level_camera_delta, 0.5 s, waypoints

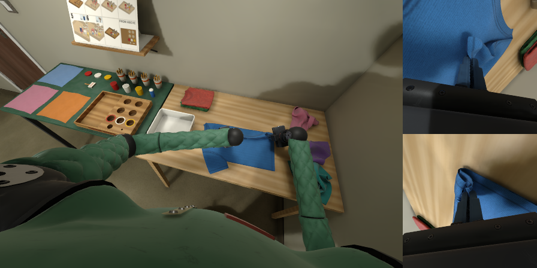R 409 792 500, -17 85 51, 24 53 -81, 2. L 116 785 497, -16 83 53, -25 -56 79, 3. Base. Camera 1603, 0 84 55, 100 0 0

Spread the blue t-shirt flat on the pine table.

R500504498502496499503 L500511496502495501497 B500500500
